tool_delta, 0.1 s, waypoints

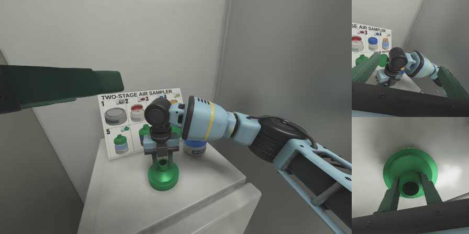R -47 335 318, 1 100 0, 99 -1 16, 40. L -119 30 149, 48 7 88, 86 -22 -45, 110. Base. Camera 1245, 0 41 91, 100 0 0

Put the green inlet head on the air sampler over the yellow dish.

R503503486500500500492 L500500500
